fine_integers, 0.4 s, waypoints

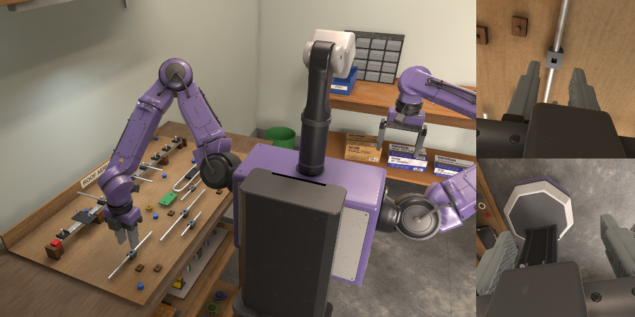R 380 -189 300, 0 0 -100, 0 -100 0, 94. L -86 487 81, 0 0 -100, 0 100 0, 34. Base. Camera -698 -145 859, 78 35 -52, 40 -92 -1
37975,-18867,30042,-31398,-23,-13,9400,-8616,48661,8148,-46,31395,34,3421,0,0,0

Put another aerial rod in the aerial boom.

38034,-18888,30032,-31399,-22,-10,9400,-8498,48527,4024,-89,31422,27,3421,-1,0,-1
